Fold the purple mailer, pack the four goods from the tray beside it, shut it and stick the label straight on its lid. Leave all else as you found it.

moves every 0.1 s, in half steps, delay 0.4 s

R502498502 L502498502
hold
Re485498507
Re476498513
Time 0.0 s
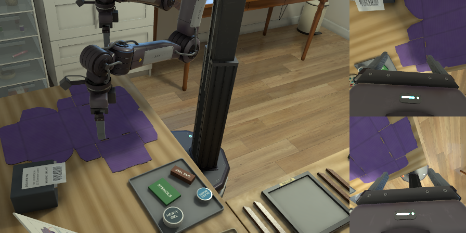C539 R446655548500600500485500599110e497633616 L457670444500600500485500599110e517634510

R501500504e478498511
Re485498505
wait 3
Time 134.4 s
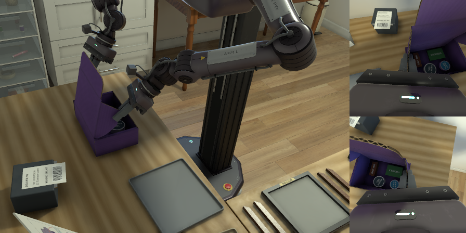C539 R434666502455582464431494572002e442602601 L465670453431568477474505596002e579592437

R516510507487506519500 L511516512492494520500
R518512511486498523500 L514518509486500523500
R519514513487494527500 L514522507482504524500
R519516515489492529500 L515524505480508524500e479536518
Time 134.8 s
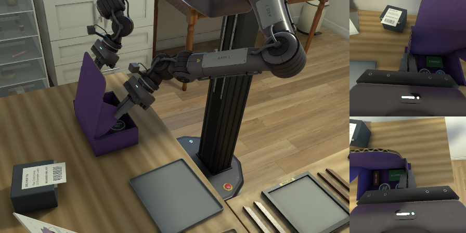C539 R436667501446578470452500588002e447609595 L465671457433564463451499587002e575600438

R517518513489490529500 L515524503480510522500
R509516513492492522500 L511518502483508516500
R504506509496496511500 L504508501489504506500
L500502502
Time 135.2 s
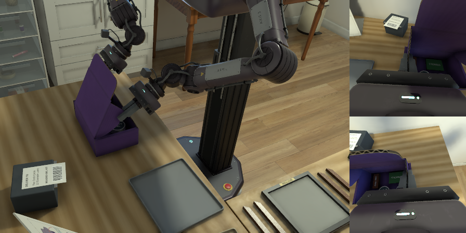C539 R440671503432563463452499588002e442598593 L468676458422545456451499587002e570609442

hold
hold
R499498504500500500516
R501498504
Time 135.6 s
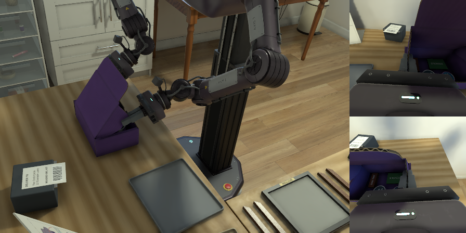C539 R442674504426552457448497585002e441591585 L470679458416533456455502589002e569612445

hold
hold
hold
hold
hold
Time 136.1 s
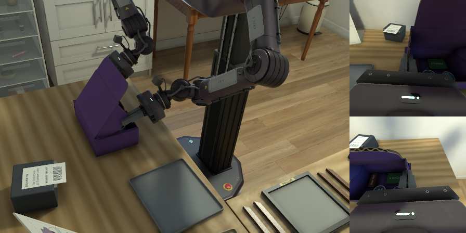C539 R442674504426552457448497585002e441591585 L470679459416533456455502589002e569612445

hold
R512492508
R535480524
R543470532502496502500
R527464531510488500500
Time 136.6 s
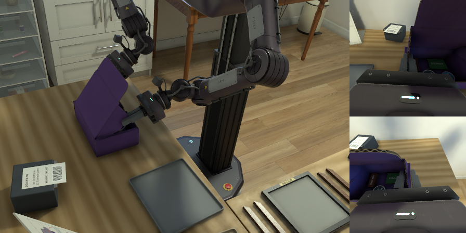C539 R442674505426552457448497585018e441591586 L470679458416533456454503589002e569613445

R503466528518480497500
R483470526522474496500e480446543
R470472522524472497500e481426530
R465474521524472497500
